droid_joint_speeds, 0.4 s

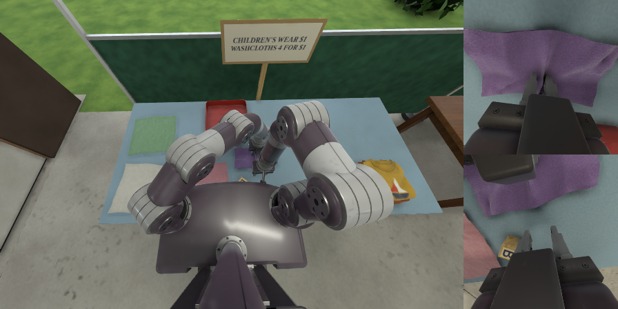R joints -11 -5 89 94 35 -1 -24, 256 -153 58, 5 0 -100, 0 -100 0, 41. L joints -45 61 32 54 1 34 -136, 390 -150 14, -1 0 -100, 1 100 0, 18. Torso joints 747. Base. Camera 1 -2 841, 42 -1 -91, -3 -100 0

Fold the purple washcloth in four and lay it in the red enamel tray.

[0.00, 0.00, 0.00, 0.00, 0.00, 0.00, 0.00, 0.56, 0.00, -0.02, 0.00, 0.01, -0.01, 0.00, 0.01, 0.81, 0.000, 0.000, 0.000, 0.000]
